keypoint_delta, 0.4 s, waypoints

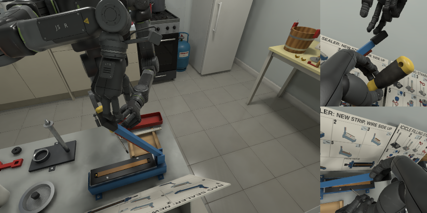R -110 308 339, 5 98 17, -28 18 -94, 53, tips 15 13 124, 24 80 125, 5 83 125, -10 40 66, -22 40 60. L -172 428 369, -66 23 -71, -55 50 67, 20, tips 14 -28 124, 24 -64 125, 7 -64 125, -10 -43 56, -22 -41 51. Base. Camera 659, -1 68 74, 100 1 0

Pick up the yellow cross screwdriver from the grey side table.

R492506507571501428485499520t500500501i499500500m501498500r500499500l500499499 L517515500546456446546484474t502483496i499508498m499508497r500501500l500500500 B500500500
